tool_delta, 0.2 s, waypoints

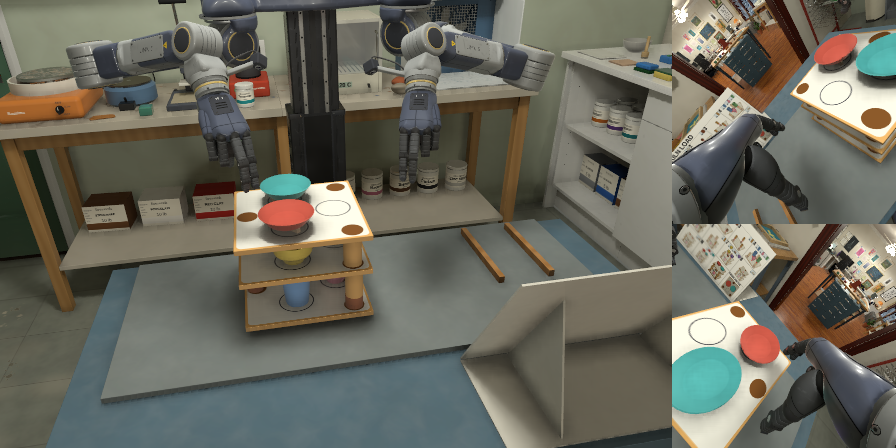R -186 362 863, 0 100 0, 45 0 -89, 96, tips 15 -12 123, 24 105 124, 6 106 125, -10 40 65, -21 39 59. L 131 397 959, 0 100 0, 17 0 99, 96, tips 15 12 123, 24 -105 124, 6 -106 125, -10 -40 66, -21 -39 59. Base. Camera 649, -2 48 88, 100 3 0

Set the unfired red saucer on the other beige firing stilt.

R475466490501500512499t500500500i500500500m500500500r500500501l500500501 L500500500500500500499t500500500i500500500m500501500r500500500l501500500 B500500500
